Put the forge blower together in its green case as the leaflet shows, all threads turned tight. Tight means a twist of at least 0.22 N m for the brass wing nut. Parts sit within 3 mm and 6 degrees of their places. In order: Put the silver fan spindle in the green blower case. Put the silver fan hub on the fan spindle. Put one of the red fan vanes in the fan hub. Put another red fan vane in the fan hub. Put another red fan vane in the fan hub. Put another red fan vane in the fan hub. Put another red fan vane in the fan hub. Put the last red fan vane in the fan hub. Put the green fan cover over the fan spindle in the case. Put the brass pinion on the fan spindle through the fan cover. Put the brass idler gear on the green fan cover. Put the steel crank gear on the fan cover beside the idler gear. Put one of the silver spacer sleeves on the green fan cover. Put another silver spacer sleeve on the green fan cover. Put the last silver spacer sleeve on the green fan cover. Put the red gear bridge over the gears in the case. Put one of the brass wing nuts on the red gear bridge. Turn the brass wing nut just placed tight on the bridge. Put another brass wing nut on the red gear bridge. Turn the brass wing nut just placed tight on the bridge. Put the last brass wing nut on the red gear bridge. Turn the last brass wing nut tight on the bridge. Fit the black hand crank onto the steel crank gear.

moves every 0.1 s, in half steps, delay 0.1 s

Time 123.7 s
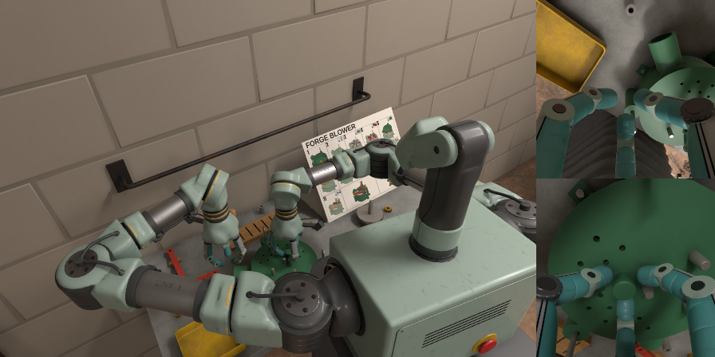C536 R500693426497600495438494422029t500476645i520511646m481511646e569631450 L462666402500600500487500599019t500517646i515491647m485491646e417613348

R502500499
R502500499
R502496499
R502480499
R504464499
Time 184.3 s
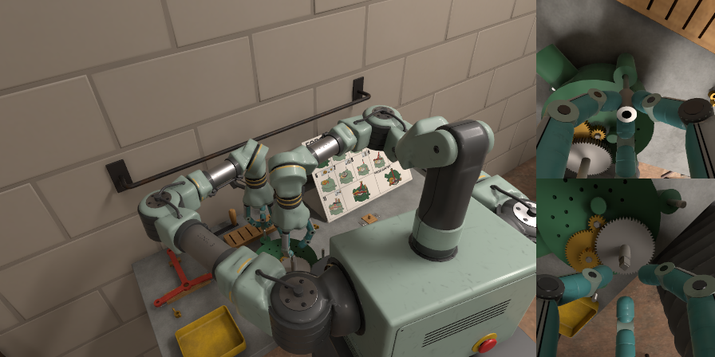C536 R504666409500600500565500424029t500477646i520511646m480511646e564605446 L482678445500600500506500600012t500515646i511494646m487493646e437618391

hold
hold
hold
L502512499
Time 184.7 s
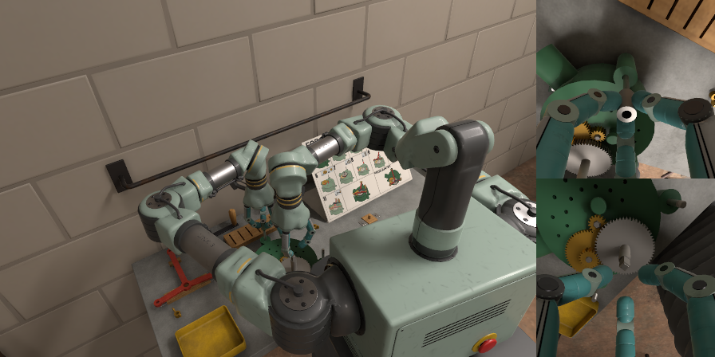C536 R504666409500600500565500424029t500477646i520511646m480511646e564605446 L482678445500600500506500600012t500515646i511494646m487493646e437618391

L502526499
L502540499
L502544499
L502540499
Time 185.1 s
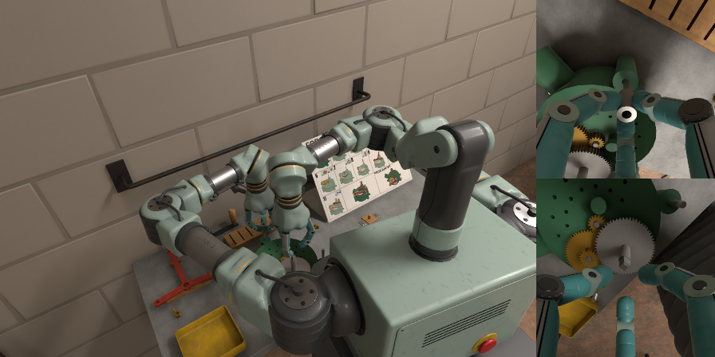C536 R504666409500600500565500424029t500477646i520511646m480511646e564605446 L482683445500600500506500600012t500515646i511494646m487493646e437620391

L501536497
L501528497
L502524499
hold
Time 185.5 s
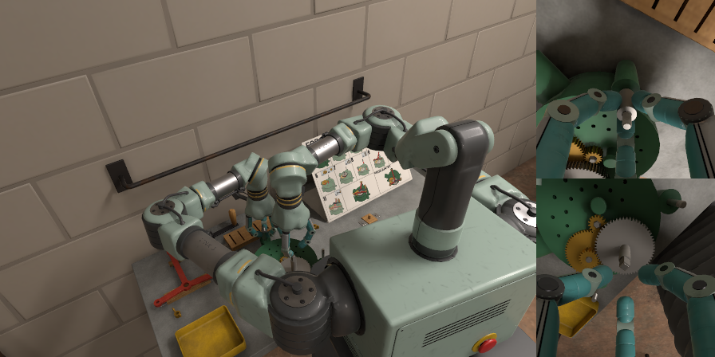C536 R504666409500600500565500424029t500477646i520511646m480511646e564605446 L482689445500600500506500600012t500515646i511494646m487493646e437624391

L504506499
hold
hold
hold
hold
